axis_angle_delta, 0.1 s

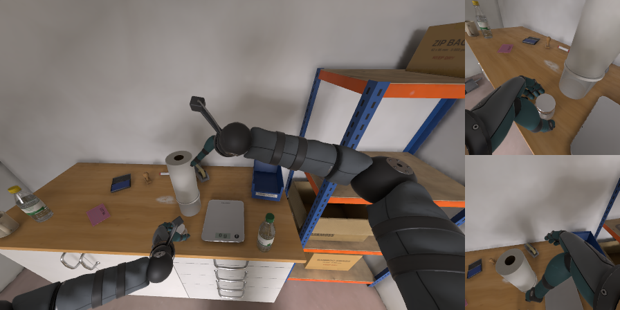R 565 51 350, 33 61 -72, 89 -46 1, 96, tips 15 -21 118, 21 114 120, 4 114 120, -13 115 117, -28 110 98. L 491 178 36, 55 -34 -76, -52 -85 0, 65, tips 15 -7 125, 21 -86 126, 4 -86 125, -12 -86 122, -27 -85 110. Camera 144 -5 617, 83 -6 -56, -7 -100 0

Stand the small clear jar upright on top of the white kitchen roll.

right position: 0.0 0.0 0.0; thumb: 0.0 0.0 0.0; index: 0.0 0.0 0.0; middle: 0.0 0.0 0.0; ring: 0.0 0.0 0.0; little: -0.1 0.2 -0.2
left position: 0.1 -0.1 -0.2; gripper: 6.0; thumb: 0.0 -0.3 0.0; index: 0.0 0.1 0.0; middle: 0.0 0.1 0.0; ring: 0.0 0.1 0.0; little: -0.1 -0.3 -0.2
